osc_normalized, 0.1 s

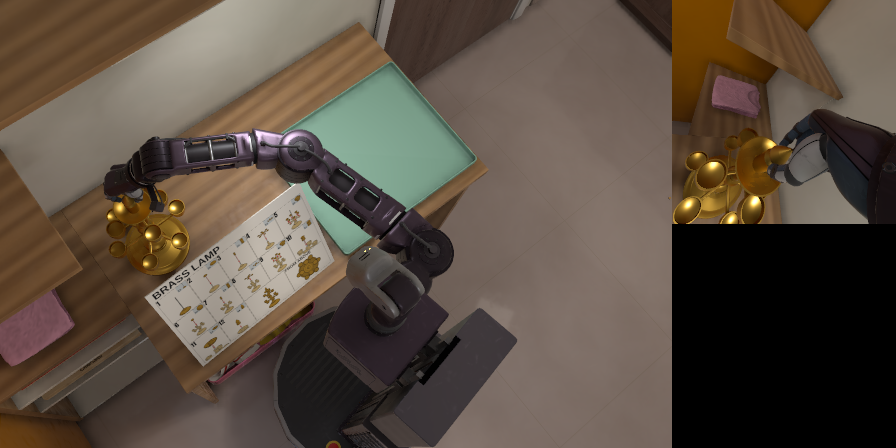R 617 130 337, 0 -1 -100, 73 68 -1, 13, tips 13 21 105, 13 58 105, 5 36 61, -8 34 55, -18 33 49. Base. Camera 28 262 1688, 16 -27 -95, -75 -66 6

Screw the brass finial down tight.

[0.000, -0.002, -0.001, 0.001, -0.001, 0.150, 0.70, 0.000, -0.025, 0.001, 0.000, -0.011, 0.000, 0.000, 0.000, 0.000, 0.000, 0.000, 0.000, 0.000, 0.000, 0.000, 0.000, 0.000, 0.000]
